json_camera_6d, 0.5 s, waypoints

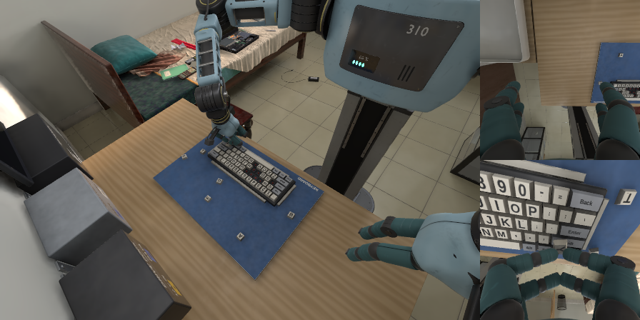R -25 -72 766, 23 41 88, -83 -39 39, 5, tips 19 -10 109, 19 11 110, -19 6 107, -19 -6 107. L 209 143 259, 9 61 79, -73 -50 47, 112, tips 19 66 131, 19 -66 131, -19 -66 131, -19 66 131. Base. Camera 606, -9 -61 -79
{"right": {"position": [-0.025, -0.072, 0.766], "rotation": [-0.503, 0.826, -0.253, -0.834, -0.387, 0.393], "gripper": 0.005, "thumb": [0.019, -0.010, 0.109], "index": [0.019, 0.011, 0.110], "middle": [-0.019, 0.006, 0.107], "ring": [-0.019, -0.006, 0.107]}, "left": {"position": [0.209, 0.143, 0.259], "rotation": [-0.681, 0.615, -0.398, -0.727, -0.498, 0.473], "gripper": 0.112, "thumb": [0.019, 0.066, 0.131], "index": [0.019, -0.066, 0.131], "middle": [-0.019, -0.066, 0.131], "ring": [-0.019, 0.066, 0.131]}, "base": [0.000, 0.000, 0.000]}

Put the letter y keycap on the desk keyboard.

{"right": {"position": [-0.004, -0.008, 0.714], "rotation": [0.505, 0.790, -0.347, -0.862, 0.445, -0.243], "gripper": 0.000, "thumb": [0.019, -0.005, 0.106], "index": [0.019, 0.003, 0.104], "middle": [-0.019, 0.003, 0.105], "ring": [-0.019, -0.002, 0.105]}, "left": {"position": [0.210, 0.143, 0.259], "rotation": [-0.680, 0.616, -0.398, -0.727, -0.500, 0.471], "gripper": 0.112, "thumb": [0.019, 0.066, 0.131], "index": [0.019, -0.066, 0.131], "middle": [-0.019, -0.066, 0.131], "ring": [-0.019, 0.066, 0.131]}, "base": [0.000, 0.000, 0.000]}
